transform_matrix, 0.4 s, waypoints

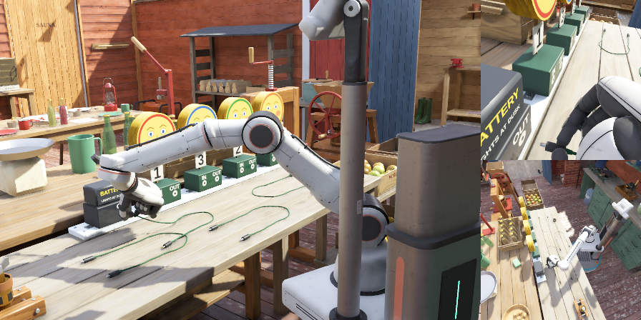R 616 457 46, 45 13 -88, 29 -96 1, 0, tips 25 52 155, 26 80 157, 9 64 89, -14 61 79, -31 60 72. Base. Camera -825 866 609, 84 -47 -26, -50 -87 -3
matrix: 0.845 0.294 0.447 0.616 0.263 -0.956 0.132 0.457 0.466 0.006 -0.885 0.046; gripper: 0.000; thumb: 0.025 0.052 0.155; index: 0.026 0.080 0.157; middle: 0.009 0.064 0.089; ring: -0.014 0.061 0.079; little: -0.031 0.060 0.072
base: 0.000 0.000 0.000

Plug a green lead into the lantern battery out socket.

matrix: 0.848 0.286 0.447 0.637 0.256 -0.958 0.128 0.464 0.465 0.006 -0.885 0.045; thumb: 0.025 0.057 0.152; index: 0.027 0.075 0.155; middle: 0.009 0.064 0.090; ring: -0.015 0.061 0.080
